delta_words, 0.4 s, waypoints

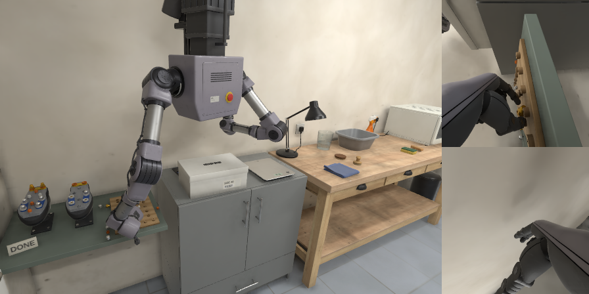R 71 246 1612, 50 -68 53, -87 -41 29, 96, tips 15 -12 123, 26 105 124, 5 106 125, -16 106 122, -40 102 103. L -432 783 1053, -69 54 48, -47 18 -87, 13, tips 15 -27 125, 22 -66 126, 5 -43 74, -11 -40 66, -27 -38 59. Base. Camera 813, 1 34 94, 100 -3 0

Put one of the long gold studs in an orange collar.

R away 1 tipnear 1 L left 2 down 5 away 1 tipaway 0 close 1t500500500i500499500m500500500r500500500l500500500 B500500500
